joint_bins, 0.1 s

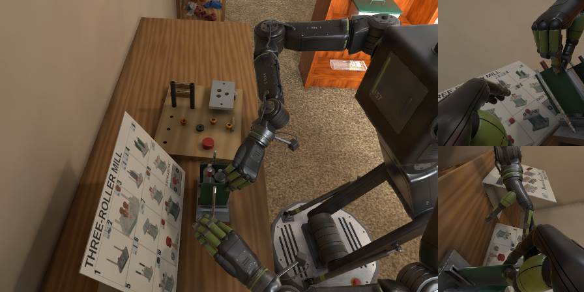R joints 82 19 -98 101 28 -42 22, 530 88 143, 62 2 -79, 19 97 18, 0, tips 15 40 123, 17 51 125, 7 45 63, -10 43 56, -22 42 51. L joints 27 39 -26 72 139 -46 -90, 581 207 107, 44 -67 -60, -42 43 -80, 96, tips 15 12 123, 21 -106 124, 4 -106 125, -13 -107 122, -28 -104 102. Torso joints 447. Base. Camera 668 555 839, -14 -65 -74, -99 16 5

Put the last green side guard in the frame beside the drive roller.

123 128 130 129 118 124 133 1 128 128 128 128 128 128 128 128 128 128 128 128 128 128 128 128 128 128 128 128 128 128 255 128 128 128 128 128 128 128 128 128 128 128 128 128 128 128 128 128 128 128
